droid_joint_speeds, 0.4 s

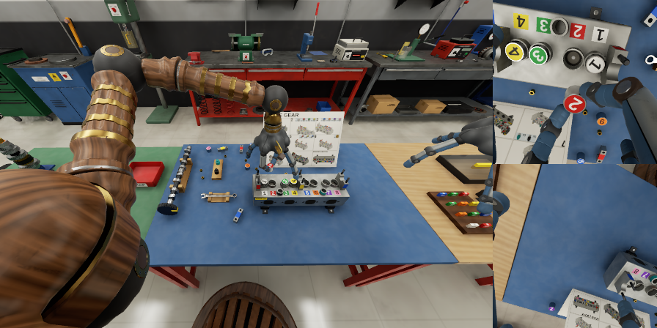R joints 69 102 -80 98 103 -98 -59, 653 -456 302, 0 0 -100, 0 100 0, 195, tips 0 -110 179, 146 0 157, 0 109 179, -146 0 157. L joints 41 108 -97 115 105 -73 56, 599 98 185, -1 -6 -100, -96 27 -1, 25, tips 0 22 179, 116 0 177, 0 -23 179, -116 0 177. Torso joints 266. Base. Head 20 46. Camera 113 26 692, 65 24 -72, 35 -94 0

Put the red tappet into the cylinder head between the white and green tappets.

[0.00, 0.00, 0.00, 0.00, 0.00, 0.00, 0.00, 0.00, 0.000, 0.000, 0.000, 0.000, 0.000, 0.000, 0.000, 0.000, 0.000, 0.000, 0.000, 0.000, -0.09, -0.07, -0.11, 0.15, -0.16, 0.11, 0.24, 0.95, 0.000, 0.000, 0.000, 0.000, 0.000, 0.000, 0.000, 0.000, 0.000, 0.000, 0.000, 0.000, 0.004, 0.000, 0.000, 0.000, 0.00, 0.00]
